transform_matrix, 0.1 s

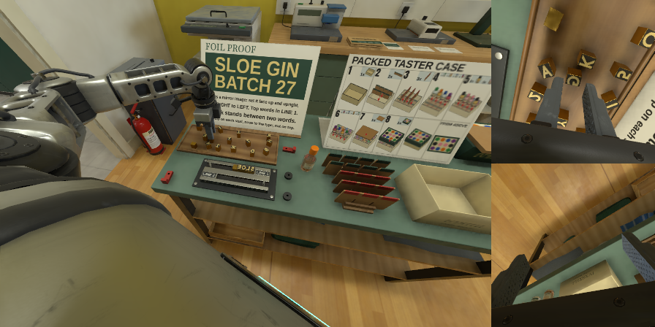R 286 -339 256, 0 0 -100, 0 100 0, 110. L 430 386 48, 0 -1 -100, 89 46 0, 25. Base. Head 31 52. Camera 104 39 453, 53 32 -79, 52 -85 0
right matrix: -1.000 0.000 0.000 0.286 0.000 1.000 0.000 -0.339 0.000 0.000 -1.000 0.256; gripper: 0.110
left matrix: -0.461 0.888 0.003 0.430 0.888 0.461 -0.005 0.386 -0.006 0.000 -1.000 0.048; gripper: 0.025
base: 0.000 0.000 0.000
head: 0.550 0.907

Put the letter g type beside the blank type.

left matrix: -0.453 0.892 0.003 0.430 0.892 0.453 -0.006 0.386 -0.006 0.000 -1.000 0.032
head: 0.549 0.907
